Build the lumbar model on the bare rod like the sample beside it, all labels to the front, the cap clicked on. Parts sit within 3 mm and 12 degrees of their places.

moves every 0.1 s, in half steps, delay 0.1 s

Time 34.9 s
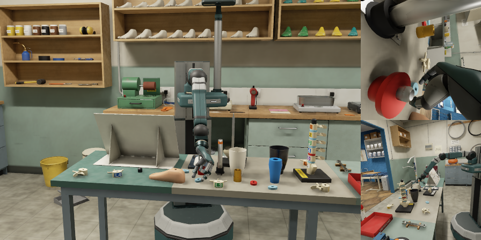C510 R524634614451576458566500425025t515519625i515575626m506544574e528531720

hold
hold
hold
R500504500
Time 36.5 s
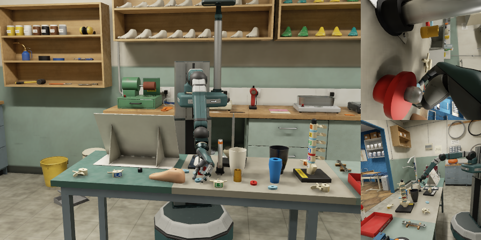C510 R524635614450574455567500426020t515522624i515571626m506544574e528532720

Rt501505500i500494500
Rt501506500i501494500
Rt501501500i501497500
Rt501504499i501494498
Rt501508498i501490497m500500497
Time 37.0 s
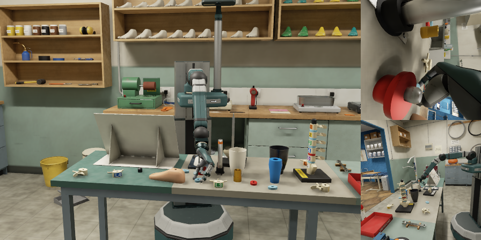C510 R524635614450574455567500426015t515525625i515567626m506544574e528532720

Rt501510498i501489497
Rt501511498m500500497
Rm500500497
Rm500500497
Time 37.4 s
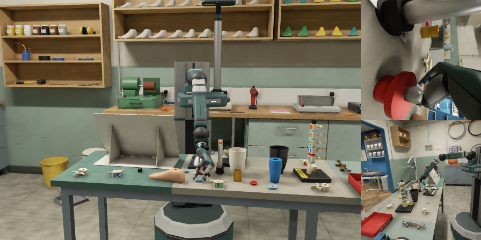C510 R524635614450574455567500426014t514525625i515566625m506544571e528532720

Rm500500497
hold
R500498500t502509498m500500497
R500478500t502507498i501493498m500500497
R504452499501502498500t501505499i501495499
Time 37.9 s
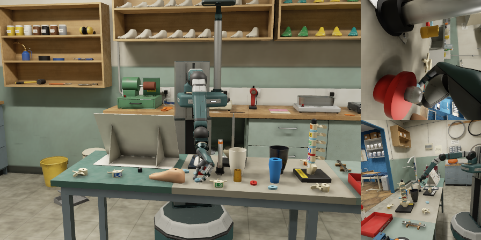C510 R524635614450575456567500426014t515526625i515566625m506544567e528531720

R523422500506502493500t500504499
R544406500509502490500m500500501
R562402501509500490500i501496499m500500502
R576410505508496494500m500500503
